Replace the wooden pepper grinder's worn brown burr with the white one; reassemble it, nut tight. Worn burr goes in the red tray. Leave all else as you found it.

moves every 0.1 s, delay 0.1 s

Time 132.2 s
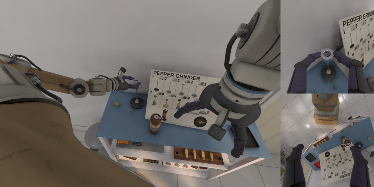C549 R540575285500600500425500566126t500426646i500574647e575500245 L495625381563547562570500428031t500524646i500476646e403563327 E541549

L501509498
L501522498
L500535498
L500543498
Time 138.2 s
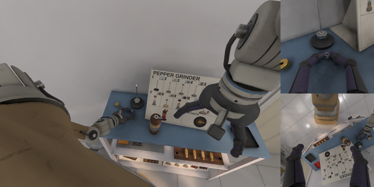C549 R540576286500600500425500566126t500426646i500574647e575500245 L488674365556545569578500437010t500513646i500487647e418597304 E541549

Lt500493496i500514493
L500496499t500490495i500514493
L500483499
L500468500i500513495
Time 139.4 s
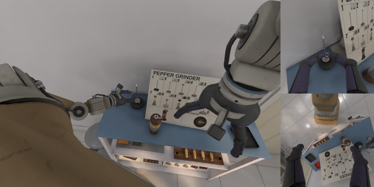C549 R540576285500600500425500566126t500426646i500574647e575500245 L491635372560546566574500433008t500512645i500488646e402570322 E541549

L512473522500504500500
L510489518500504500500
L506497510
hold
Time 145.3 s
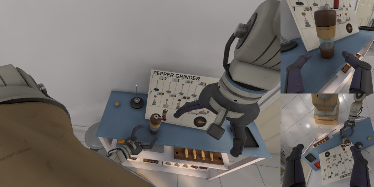C549 R540576286500600500425500566126t500426646i500574647e574500246 L512667326569526568570500429081t500549646i500451646e429607282 E541549

L507502507
L511503511
L513503512i500505500
L513503512t500496500i500505500
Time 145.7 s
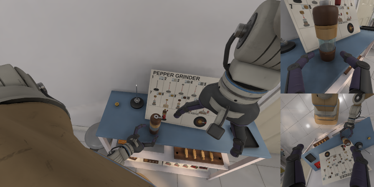C549 R540576286500600500425500566126t500426646i500574647e574500246 L515668329569526568570500429070t500544646i500457646e431608283 E541549

L513503511t500496500i500505500
L509502508t500495500i500505500
Lt500495500i500505500
L501499500t500495500i500505500
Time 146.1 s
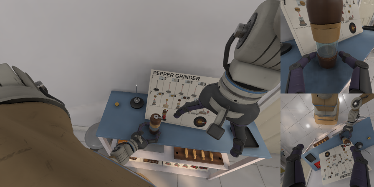C549 R540576286500600500425500566126t500426646i500574647e574500246 L519670334569526568570500429059t500538646i500463646e437609284 E541549

L500498499t500495500i500505500
Lt500495500i500505500
Lt500499500i500505500
Lt500495499i500508499
Lt500483496i500525493
Lt500471491i500539485
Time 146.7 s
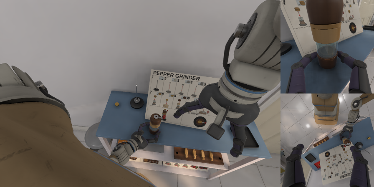C549 R540576286500600500425500566126t500426646i500574647e574500246 L519670334569526568570500429051t500535646i500467647e437609285 E541549

Lt500469489i500543481
Lt500468488i500544480
L500495500
L499488502
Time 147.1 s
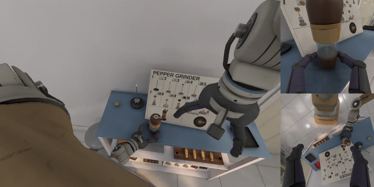C549 R540576286500600500425500566126t500426646i500574647e574500246 L519670334569526568570500429048t500532645i500468646e436609285 E541549

L496480506t500469489
L493474511
L491468517501499500500e477489523
L489463523
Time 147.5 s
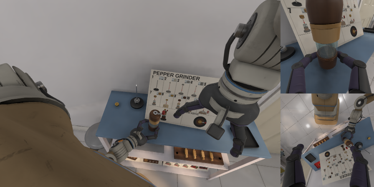C549 R540576286500600500425500566126t500426646i500574647e574500246 L517661338569526568570500429047t500532645i500468646e428606291 E541549

L487460527500499500500
L485459530500499499500
L485459529501499499500
L486460529501499499500
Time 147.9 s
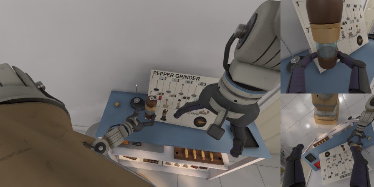C549 R540576286500600500425500566126t500426646i500574647e574500245 L512646350567527569572500430047t500532645i500468646e417598302 E541549

L486461530501498500500
L486463530
L486464530
L488469527500498499500e488474523
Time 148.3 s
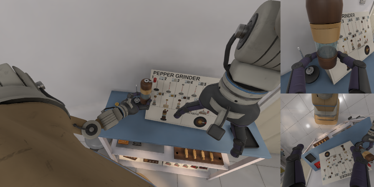C549 R540576286500600500425500566126t500426646i500574647e575500245 L506630363566526570573501431047t500532645i500468646e409587312 E541549

L490475522
L493483516501498500500
L495489510
L497493506
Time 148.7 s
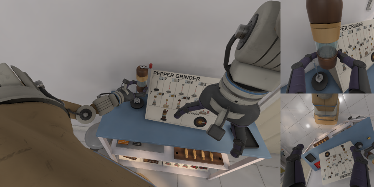C549 R540576285500600500425500566126t500426646i500574647e575500245 L502622372564526572574500433047t500532645i500468646e406580318 E541549

L498496503
hold
hold
L500498499
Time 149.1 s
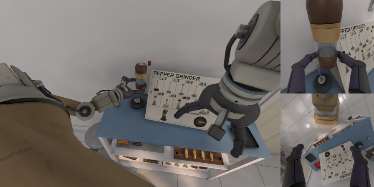C549 R540576285500600500425500566126t500426646i500574647e575500245 L501621373564526572575501433047t500532645i500468646e406580318 E541549

hold
hold
hold
L496498503
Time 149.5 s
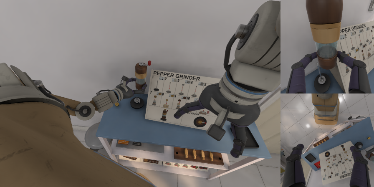C549 R540576285500600500425500566126t500426646i500574647e575500245 L501621374564526572575501433047t500532645i500468646e406580318 E541549

L491499509
L488500513
L488501513
L490504510
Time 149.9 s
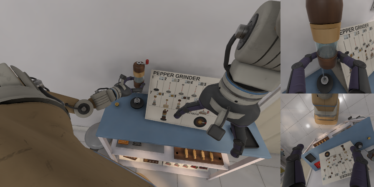C549 R540576285500600500425500566126t500426646i500574647e575500245 L497622378564526572575501433047t500532645i500468646e405576320 E541549

L494508506
L497514502
L499517499
L500517498
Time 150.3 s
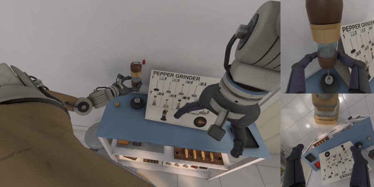C549 R540576285500600500425500566126t500426646i500574647e575500245 L495627381564526572575500433047t500532645i500468646e406579319 E541549

L500514499
L500507499
L500501498
L500498498
